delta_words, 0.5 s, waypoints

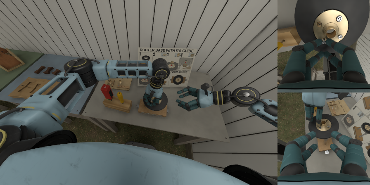R 215 422 233, -77 57 29, 35 0 94, 35, tips 18 -26 130, 19 26 131, -19 25 131, -19 -25 131. L 70 479 245, -7 99 -15, 90 0 -43, 7, tips 19 12 130, 19 -11 130, -19 -5 131, -19 7 131. Base. Head 10 57. Camera 650, 0 84 54, 100 0 0

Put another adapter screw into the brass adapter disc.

R right 0 close 1t500500500i500500500m500499500r500500500 L right 0 open 8t500505500i500496500m500495500r500505500 E499500
